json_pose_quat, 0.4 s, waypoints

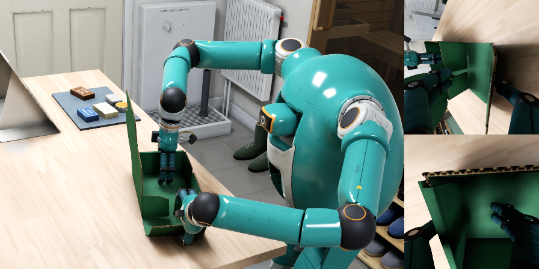R 451 -78 21, 8 -5 -100, 3 100 -4, 69, tips 0 -44 144, 12 41 145, -12 43 145. L 451 200 51, 2 -78 -63, 8 63 -77, 70, tips 0 44 144, 12 -43 145, -12 -43 145. Base. Camera 761 1395 900, -25 -86 -44, -97 24 7
{"right": {"position": [0.451, -0.078, 0.021], "rotation": [0.039, 0.014, 0.999, -0.023], "gripper": 0.069, "thumb": [0.000, -0.044, 0.144], "index": [0.012, 0.041, 0.145], "middle": [-0.012, 0.043, 0.145]}, "left": {"position": [0.451, 0.200, 0.051], "rotation": [0.028, 0.031, 0.902, -0.429], "gripper": 0.070, "thumb": [0.000, 0.044, 0.144], "index": [0.012, -0.043, 0.145], "middle": [-0.012, -0.043, 0.145]}, "base": [0.000, 0.000, 0.000]}

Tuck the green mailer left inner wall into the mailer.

{"right": {"position": [0.450, -0.078, 0.008], "rotation": [0.041, 0.015, 0.998, -0.040], "gripper": 0.077, "index": [0.012, 0.058, 0.147], "middle": [-0.012, 0.043, 0.146]}, "left": {"position": [0.454, 0.169, 0.091], "rotation": [0.029, 0.029, 0.902, -0.430], "gripper": 0.061}}
